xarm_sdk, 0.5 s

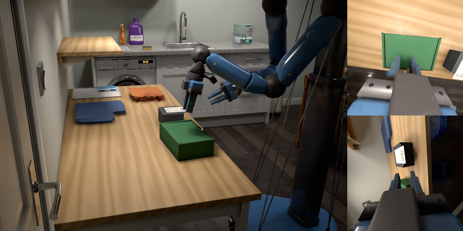R 394 -183 141, 82 -28 -49, -52 -4 -85, 28. L 593 61 190, 21 0 -98, -1 -100 -1, 28. Base. Camera 983 1282 626, -24 -91 -34, -97 25 1
right.set_servo_cartesian([394.1, -183.2, 140.7, -120.0, -10.6, -103.0])
right.set_gripper_position(255)
left.set_servo_cartesian([592.9, 60.7, 189.8, -179.7, -12.2, -0.6])
left.set_gripper_position(255)
base.move(0.0, 0.0, 0.0)

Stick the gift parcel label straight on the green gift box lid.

right.set_servo_cartesian([386.4, -196.7, 140.6, -120.1, -0.1, -111.5])
left.set_servo_cartesian([593.0, 60.6, 189.8, -179.6, -12.2, -0.6])
base.move(0.0, -0.2, 0.0)
